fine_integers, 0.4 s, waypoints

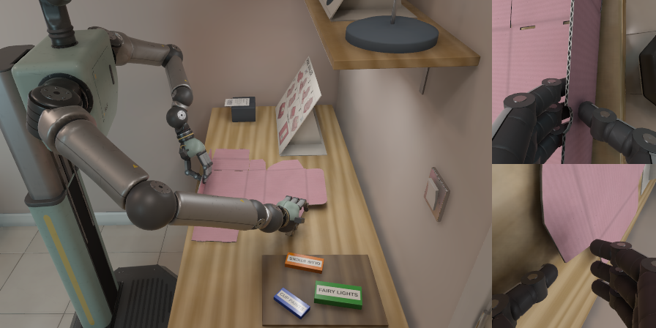R 668 -166 45, 46 66 -60, 25 55 80, 32, tips 0 -25 145, 23 24 147, 0 24 147, -23 25 147. L 373 63 53, 33 -43 -84, -89 15 -43, 0, tips 0 12 139, 23 -5 148, 0 -1 146, -23 3 144. Base. Camera 470 -1100 903, 4 82 -57, 100 -7 -4
66836,-16617,4513,6383,24743,11993,3171,0,-2528,14454,2303,2428,14663,0,2413,14676,-2303,2461,14693,37293,6334,5263,18405,-23788,8876,0,0,1218,13946,2303,-460,14834,0,-123,14563,-2303,271,14416,0,0,0

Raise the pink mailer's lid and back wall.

68430,-11268,3608,5242,24250,13080,3215,0,-2533,14446,2303,2505,14702,0,2405,14681,-2303,2519,14652,37370,6370,4435,18334,-23889,8794,0,0,-590,13105,2303,1506,13846,0,1274,13837,-2303,1250,13891,-2,6,1
